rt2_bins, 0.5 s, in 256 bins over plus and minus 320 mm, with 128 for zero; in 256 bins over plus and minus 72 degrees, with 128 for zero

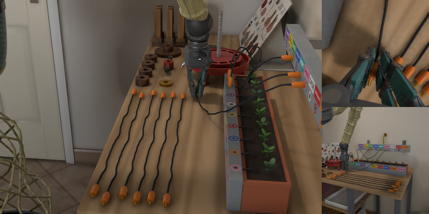R 776 36 32, -1 0 -100, -100 4 1, 13. Base. Camera 494 -1295 642, 11 89 -45, 99 -12 0

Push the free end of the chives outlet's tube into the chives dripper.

0 128 128 126 128 128 128 200 128 128 128
